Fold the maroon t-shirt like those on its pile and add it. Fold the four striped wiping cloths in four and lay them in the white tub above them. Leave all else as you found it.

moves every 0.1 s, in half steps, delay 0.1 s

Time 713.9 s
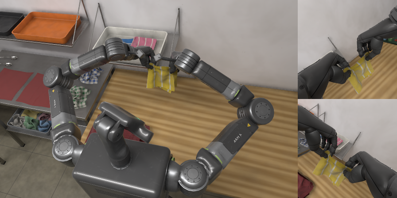C552 R505702444475596514510488599000t516542622i522556625m504556624r487552622l472553609e575696378 L483699450528596496446512416000t516456621i521441625m505441625r488446620l473444609e384690431

B520526512
B528536517
B534544520
B536547522
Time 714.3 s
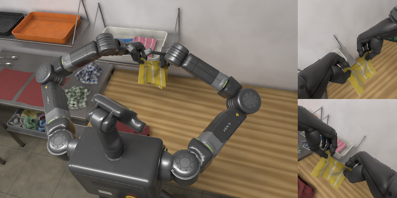C552 R489701460475596513505487599000t516542622i522556625m504556624r487552622l472553609e562696399 L467699465528596497451512414000t516456621i521441625m505441625r488446620l473444609e368691441

B534544521
B529538518
B522529514
B514518509
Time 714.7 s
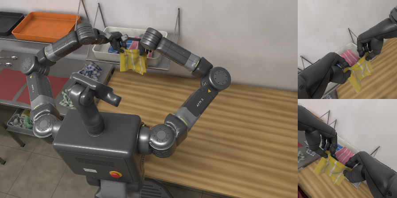C552 R468702480475596511499488599000t516542622i522556625m504556624r487552622l472553609e546696420 L446700484529596498455512411000t516456621i521441625m505441625r488446620l473444609e351690453

hold
hold
Lm500506498
hold
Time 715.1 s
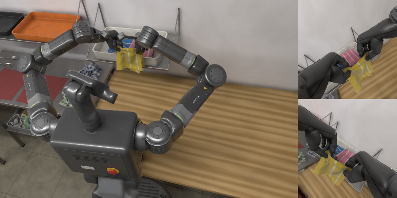C552 R468701479474596512499487599000t516542622i522556625m504556624r487552622l472553609e545696422 L446699483528596499455512411000t516456621i521441625m505441625r488446620l473444609e349690454

hold
hold
hold
hold
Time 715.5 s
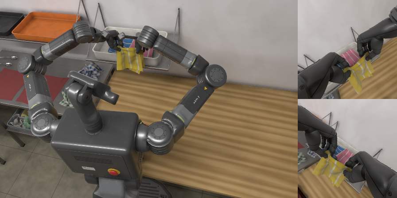C552 R467702481474596511499488599000t516542622i522556625m504556624r487552622l472553609e544696422 L445699485528596498456512411000t516456621i521441625m504441625r488446620l473444609e349690454

hold
hold
hold
hold
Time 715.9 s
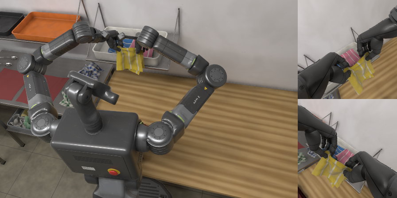C552 R467701480474596512499488599000t516542622i522556625m504556624r487552622l472553609e544696422 L445699484528596499456512411000t516456621i521441625m504441625r488446620l473444609e349690454

hold
hold
hold
hold
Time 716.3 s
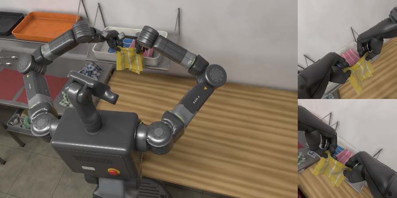C552 R467702481474596512499488599000t516542622i522556625m504556624r487552622l472553609e544696422 L445699484528596499456512411000t516456621i521441625m504441625r488446620l473444609e349690454

hold
hold
hold
hold
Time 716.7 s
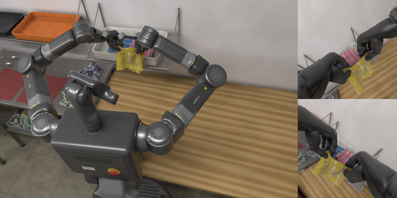C552 R467702481474596512499488599000t516542622i522556625m504556624r487552622l472553609e544696422 L445699484528596499456512411000t516456621i521441625m504441625r488446620l473444609e349690454

hold
hold
hold
hold
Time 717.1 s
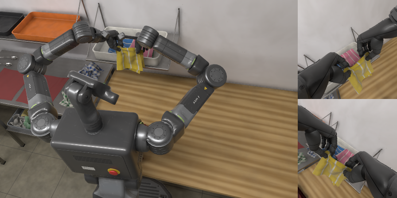C552 R467702481474596512499488599000t516542622i522556625m504556624r487552622l472553609e544696422 L445699484528596499456512411000t516456621i521441625m504441625r488446620l473444609e349690454

hold
R490496500500502500500 L490498502
R478496504500504500500 L478496506500502500500
R462494507500508498500 L464494513502504500500
R452494509500508498500 L454494519502506502500
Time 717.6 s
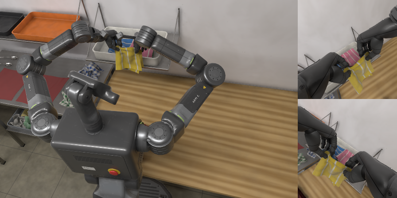C552 R464701482475596512502488599000t516542622i522556625m504556624r487552622l472553609e541695425 L442699485528596499455512412000t516456621i521441625m504441625r488446620l473444609e346691453

R446492511500510498500 L450494523502508502500
R448494513500510498500 L450496521
R450494513500510498500 L452496521500506500500
R452494513500508500500 L452494521
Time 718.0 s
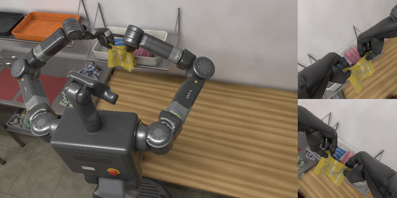C552 R454700485477596513508488599000t516542622i522556625m504556624r487552622l472553609e531691431 L431698490527596498451512414000t516456621i520441625m504441625r488446620l473444609e340694451

R452494515 L452494523500502502500
R454496519 L454496523
R456494523500500500500 L454498523
R458494525498500500500 L456498523498500502500
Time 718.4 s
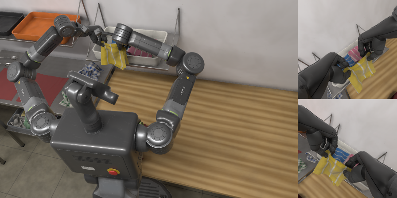C552 R444700489477596513510489599000t516542622i522556625m504556624r487552622l472553609e522689436 L422698495527596498450512414000t516456621i521441625m504441625r488446620l473444609e335695448

R466496520 L464498519
R476496514e474490508 L474496514
R490496506 L488496506
hold
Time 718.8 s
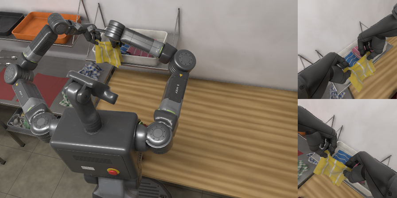C552 R438699492477597512510490599000t516542622i522556625m504556624r487552622l472553609e516687437 L415698499526596496450510414000t516456621i521441625m504441625r488446620l473444609e333696447

hold
hold
hold
L502498498
R502498498
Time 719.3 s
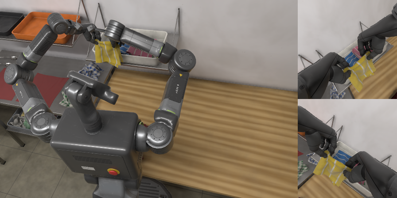C552 R438699492477597513510489599000t516542622i522556625m504556624r487552622l472553609e516687437 L416698499526597497450510414000t516456621i521441625m504441625r488446620l473444609e333696447

R504498496 L504498496
hold
R504498496
hold
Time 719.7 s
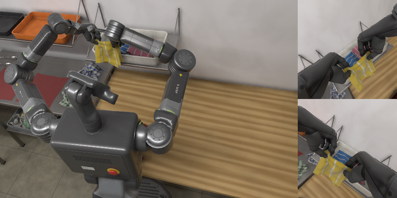C552 R438699492477597513510489599000t516542622i522556625m504556624r487552622l472553609e516687437 L416698499526597497450510414000t516456621i521441625m504441625r488446620l473444609e333696447

hold
hold
R504500508 L504500508e504494502
R508502520 L508502522
R513506536 L513506538
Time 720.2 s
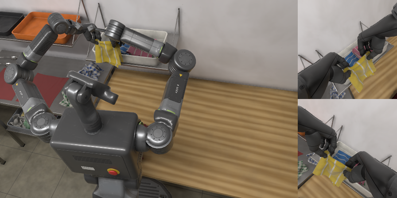C552 R439700494477597513510489599000t516542622i522556625m504556624r487552622l472553609e516688437 L416698501526597497450511414000t516456621i521441625m504441625r488446620l473444609e334695447

R517508546 L517508548
R517510550 L517510552
R515508550 L515510552500500500500
R515508550500500500500 L515512550
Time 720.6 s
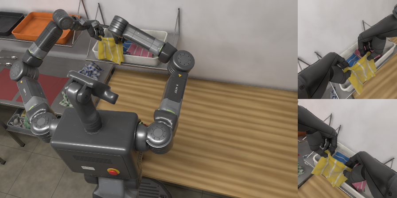C552 R441702505477597512510490599000t516542622i522556625m504556624r487552622l472553609e514690438 L419701511526597496449510414000t516456621i520441625m504441625r488446620l473444609e340696451

R513508548 L513512550
R513510546498500502500 L513512548500500502500
R513512544 L513512546498500502500
R513514542498500500500 L515514544
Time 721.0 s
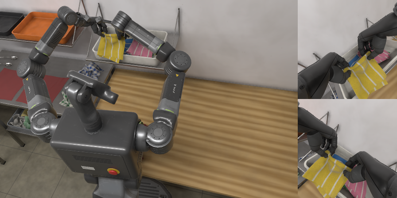C552 R444704515477597511510492599000t516542622i522556625m504556624r487552622l472553609e511691440 L421703522525597495449509414000t516456621i520441625m504441625r488446620l473444609e347696455

R513516538498500500500 L513518540498500502500
R514518534 L511522536
R512520532498500502500 L512524534498500502500
R512522530 L512524532
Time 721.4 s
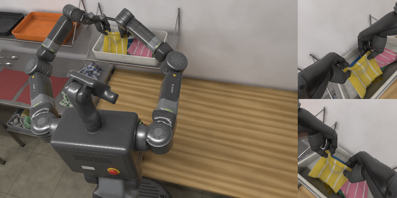C552 R446708522477597509510493599000t516542622i522556625m504556624r487552622l472553609e507693441 L423708530524597493449507414000t516456621i520441625m504441625r488446620l473444609e354697457

R512524528498500500500e484504504 L512526530498498502500
R510524524498500500500 L510526526
R508520520 L510524522
R508522518498500500500 L508522518500500502500
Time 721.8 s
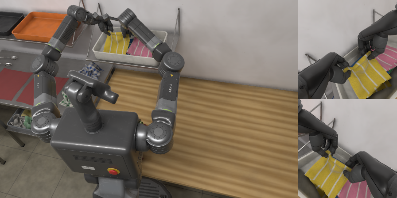C552 R447714528476597507509495599000t516542622i522556625m504556624r487552622l472553609e504694442 L425714536524597492449505414000t516456621i520441625m504441625r488446620l473444609e360698459

R508520518 L508522518498500502500
R508520516498502500500 L506522518
R508520516 L506522516
R508522514 L506522514500500502500t501488495
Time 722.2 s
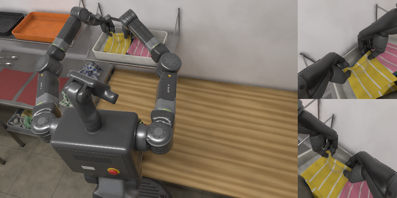C552 R448718532476597506510497599000t516542622i522556625m504556624r487552622l472553609e501696442 L426718540523597491449504414000t516456621i521441625m504441625r488446620l473444609e365699460

R506522512498500500500 L506522512
R506520510 L506522510498500502500
R504518508 L504520508
R504516504 L504516506
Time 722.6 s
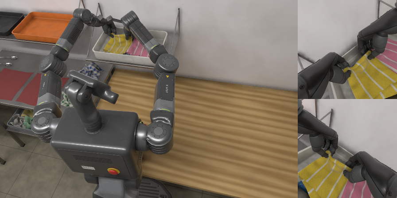C552 R449723535476597505510498599000t516542622i522556625m504556624r487552622l472553609e499697443 L427723543522597489449502414000t516456621i520441625m504441625r488446620l473444609e369700461

R504512500 L502512502
R502504498498500500500
hold
hold
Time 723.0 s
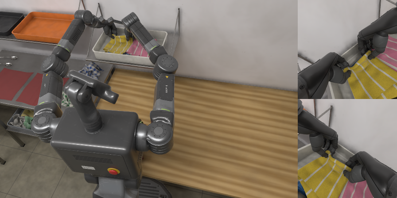C552 R449724536477597504510499599000t516542622i522556625m504556624r487552622l472553609e498698443 L427725544522597490449502414000t516456621i520441625m504441625r488446620l473444609e369701461

hold
L502498496
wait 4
R504498498t501514495i498489496 L502498496t501492497i500508498m500505498r500499501
R504498500t500505498i499495498m500499500r500504500l500504500 L504498498t500494498i500507498m500504498
R504498500t499495501i499501499m500503500r500508500l500505500 L504498500t500498500i500505499m500503499r499498501l500499500
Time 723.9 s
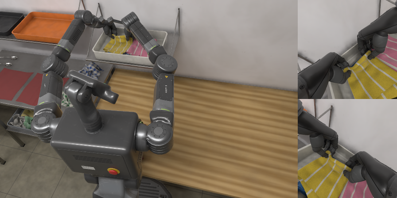C552 R449725536477597504510499599000t516542623i521557625m504556624r487552622l472554609e498698443 L427725544522597490449502414000t516456622i521441625m504441625r488445621l473444609e370701461

R504496500t499492502i500503500m500503501l501506500 L504496500t499505501i500501499m500500499r499495500l500495500
R504496500t499489502i500506500m500506501r500507500l500506500 L504496500t499511502i500497500m500497500r500493500l500494500
R504498500t499493501m500504500l500506500 L504496500t499510502m500498500r500495500l500494500
R502498500t500495500i500504500m500505500r500505500l499507500 L504498500t500510502i500494501m500495501r500495501l500494500
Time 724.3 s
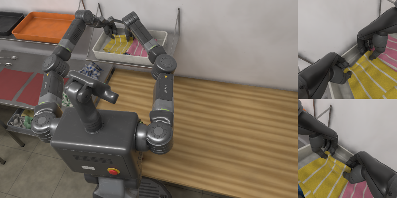C552 R449724537477597504510499599013t515533624i521561625m504561625r487560622l473561609e497698443 L428725544522597490449502414008t515463623i521441625m504440625r488439621l473439609e371700461

R502498500t500499500i500501500m500502500r500502500l500504500e494490498 L504498500t500505501i500497501m500497500
R502498502t500497500i500503500m500503500r500504500l500504500e492488498 L506498500t500505500i500496500m500495500r500496500l500495500
R506496502m500502500e492488498 L506496500m500497500
R506490502e490490498 L504492500t500502500
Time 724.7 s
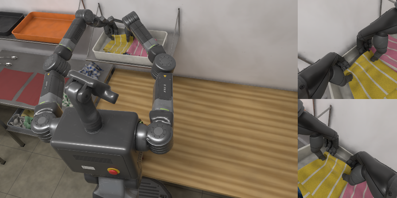C552 R450725538476597504510499599020t515530624i521564625m504564625r487565622l473567609e496696443 L428725545522597490449502414021t515471624i521436625m504435625r487435622l473433609e373699462

R506484500e488484498 L502486502
R506478500e484482498 L502476502500500500500
R506478500e480482498 L502476502
R504468502e474476496 L502468502
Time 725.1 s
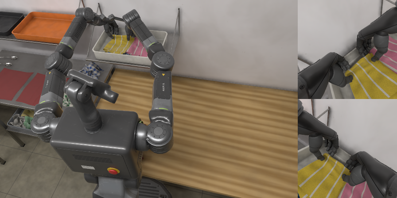C552 R450722539476597504510499599022t515528624i521566625m504565625r487566622l472568609e494692443 L428723547522597489449502414023t515472625i521434625m504434625r488434621l473432609e377696461

R504466502e470476496 L504466500
R502460498e470476494 L502462496
R500458492 L500456490
R500446486502500500500 L498446486
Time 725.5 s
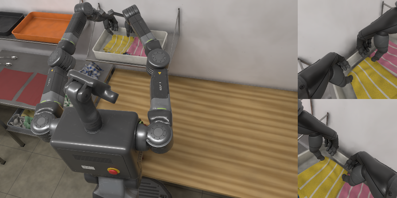C552 R451715540476597504510499599022t515528624i521566625m504565625r487566622l472568609e490687442 L429716548522597489449502414023t515472625i521434625m504434625r488434621l473432609e383690461

R498444482t500499500i500501500m500501500r500501500l500501500 L496442482i500499500r500499500l500499500
R502454478 L494456478
R504472472502498500500t500498500i500502500m500502500r500502500l500502500 L492472472502500500500t500502500i500498500m500498500r500498500l500498500
R509480462504498500500l500502500e572492493 L485480462504500498500e412522501
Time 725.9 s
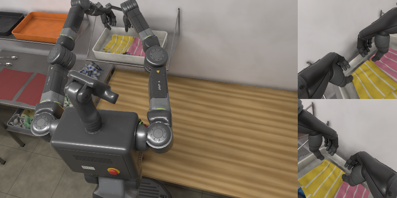C552 R450706537476597505510498599024t515528624i521567625m504566625r487567622l472568609e492683441 L428707545522597490449502414024t515472625i521434625m504434625r488433621l473431609e380687460

R511480452506496500500t500497500i500502500m500503500r500502500l500503500 L481478454506500496500t500502500i500498500m500498500r500498500l500498500
R511476446506496500500i500502500r500502500 L479474448506500496500t500502500i500498500m500498500r500498500l500498500
R511474446506496500500t500497500i500502500m500502500r500502500l500502500 L479470448504500496500t500502500i500498500m500498500r500498500l500498500
R509478454506498500500 L485474456504500496500
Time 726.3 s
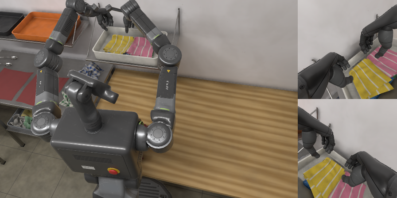C552 R452702528477597508508494600029t514525624i521569625m504569625r487569622l472571609e508682438 L424703537524597494450507414029t515475625i521431625m504431625r487431621l472429609e361691459

R508484466504498500500 L488482468
R506492482
R504496494 L498496494
L502496498500502500500
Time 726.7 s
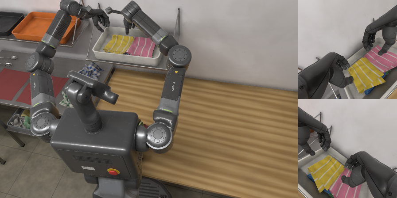C552 R453700523477597510507491599031t514523624i521570625m504570625r487570622l472572609e513681437 L421700532525597495450509414031t515476625i521430625m504430625r487430621l472428609e356692457

L502496496
hold
hold
hold
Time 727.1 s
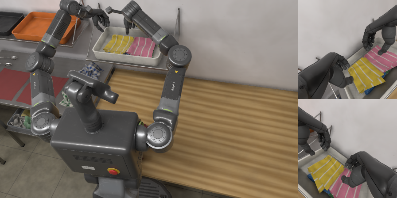C552 R453700523476597510507491599031t514523624i521570625m504570625r487570622l472572609e513681437 L422700532525597495449509414031t515476625i521430625m504430625r487430621l472428609e356692457

R502496496
hold
hold
R506494488t501499500i500501500m500502500r500502500l500502500 L500494488t500502500i500498500m500498500r500498500l500498500
R512492476502498500500t501498500i500503500m500503500r500503500l500503500 L496490480502498500500
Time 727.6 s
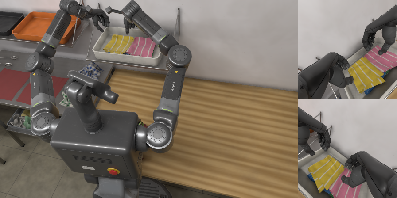C552 R453700523477597510507491599032t515523624i521570625m504570625r487571622l472572609e513681437 L422700531525597495449509414031t515476625i521430625m504430625r487429621l472427609e356692457

R521488464t500496500i500504500m500504500r500504500l500504500 L490486470504498502500t500504500i500496500m500496500r500496500l500496500
R527486454502498498500t500497500i500502500m500502500r500502500l500502500 L489484462504496502500t500502500i500498500m500498500r500498500l500498500
R529484450502498498500t500495500i500505500m500504500r500504500l500505500e546490477 L489484460504498502500t500506500i500495500m500495500r500495500l500495500
R531484450502498498500t500498500i500502500m500502500r500502500l500502500 L489484460504498502500t501502500i500498500m500498500r500498500l500498500
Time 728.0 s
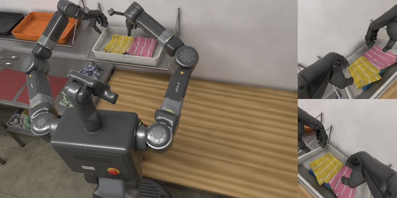C552 R458697515477597511505490599039t515520624i521574625m504574625r487575622l472576610e522680433 L419697525524597498451510414039t514480625i521426625m504426626r487426622l472424609e350692455

R531484452502500498500t500494500i500506500m500506500r500506500l500506500 L489486460504498502500t501506500i500494500m500494500r500494500l500494500
R529486452502498498500t500498500i500502500m500502500r500502500l500502500 L489486460504496502500t500502500i500499500m500499500r500498500l500498500
R529488452502498498500t500493500i500506500m500506500r500506500l500506500 L489488460t500507500i500494500m500494500r500494500l500494500e468494484
R529488450502498498500t500498500i500502500m500502500r500502500l500501500 L489488460504498502500t500502500i500499500m500499500r500499500l500499500
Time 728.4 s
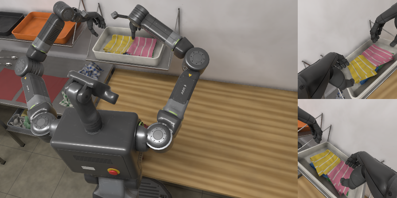C552 R463695507478597513504488599049t515515624i521579625m504579625r487579622l472582610e531679428 L417695518523597501452512413048t515485625i521422625m504422626r487421622l472419609e343692452

R531488450t500493500i500507500m500507500r500507500l500506500 L489488458504498502500t500507500i500493500m500493500r500494500l500494500
R529490450502498498500t500498500i500502500m500502500r500502500l500501500 L491490458504496502500t500501500i500498500m500498500r500499500l500499500
R529492452502498498500t500493500i500506500m500506500r500506500l500506499 L491490460t500506500i500493500m500493500r500493500l500494499
R529494452502498498500t500498500i500501500m500502500r500502500l501502500 L491492460502496502500t500502500i500498500m500498500r500498500l500499500
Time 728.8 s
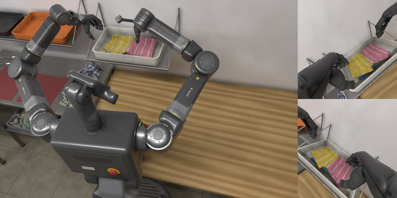C552 R469693497480597514503486599059t515510624i521584625m504584625r487584622l472586610e539679423 L415693511522597504454514412058t515489625i521417625m504416626r487417622l472414609e338691449

R531494452t500493500i500507500m500507500r500507500l500507498 L491494460502496502500t500507500i500493500m500493500r500493500l501496500
R529494450t500498500i500502500m500502500r500502500l500501500 L491494458502496502500t500502500i500499500m500498500r500498500l500498500
R529494450500498498500t500493500i500507500m500507500r500507500l500505498 L491494458502496502500t500507500i500494500m500493500r500493500l500494498
R529494450t500498500i500502500m500502500r500502500l500503499e533498464 L491492458502496502500t500503500i500498500m500498500r500497500l500497499
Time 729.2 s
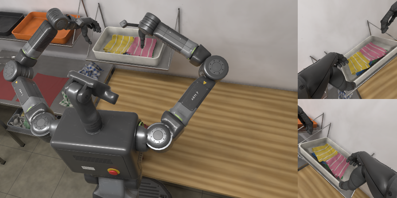C552 R475693488480597515502485599070t515505624i521589625m504589625r487590622l472590609e546680417 L413693503520598506457515411068t515494625i521412625m504411626r487411622l472409609e334691446

R531494452502498498500t500493500i500507500m500507500r500507500l500507497 L491494460502496502500t500508500i500492500m500493500r500492500l500494497
R531494452t500497500i500503500m500502500r501502500l500503499 L491494460502496502500t500503500i500497500m500497500r500497500l500496498
R529494452t500493500i500507500m500507500r501507500l500507497 L491496460502494502500t500508500i500492500m500492500r500493500l499493497
R529494452500498498500t501497500i500503500m500503500r500503500l500504498 L491494460502496502500t500503500i500497500m500497500r500497500l499495498
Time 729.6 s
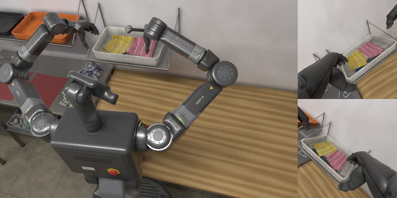C552 R481692479481597516501484599082t514498625i521596626m504595626r488596622l473595607e552681409 L411692495519598509459516410082t515502625i521405626m504405626r487404622l473406608e330691444

R529496450t501493500i500505500m500507500r500507500l500506497 L489494460502496502500t500507500i500493500m500493500r500493500l499493497
R529496450502498498500t500497500m500503500r500503500l500503499 L489496458502496502500i500497500r500496500l500495498
R529496450t500494499i500505499m500507500r500507500l499505497 L491496458504496502500t500506499i500495499m500493500r500494500l500495497
R529496452t500498500i500503500m500503500r500503499l500502499 L491496460502496502500t500503500i500498500m500498500r500498500l500497498e484490484
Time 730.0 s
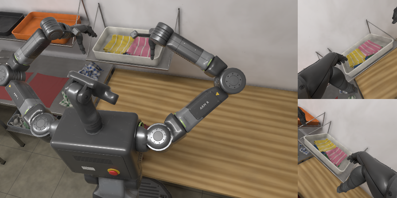C552 R487691470482597517500483599094t515492624i521601625m504601626r488602622l472601604e558683402 L409691488518598511462517409096t515508624i521398625m504397626r487397622l472400605e327691441

R525498460500500498500t500496499i500505499m500505500r500505499l499504498 L494498466502496502500t500504499i500496499m500496499r500496500l500495497
R518498470 L494498476
R508498484r500502500 L496498486500498502500
L498498494
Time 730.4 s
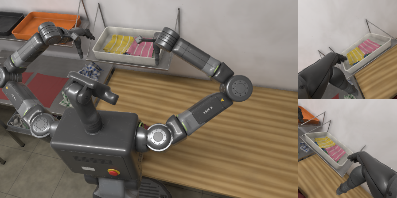C552 R491691464482597517500483598096t515488623i522606624m503606626r488607621l472604602e561684397 L407691483516598512464518409096t515512623i521395624m504394625r487393622l473398603e325689439

R500498500500498500500 Ll499498499
hold
R500498498
hold
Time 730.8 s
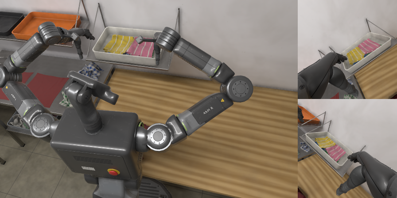C552 R491691464482597517499483598096t515488623i522606624m503606626r488607621l471604602e561684396 L408691483516598512464517408096t515512623i521394624m504393625r487393622l472396602e325689439

hold
R498498498 L498498500
hold
R498500498
hold
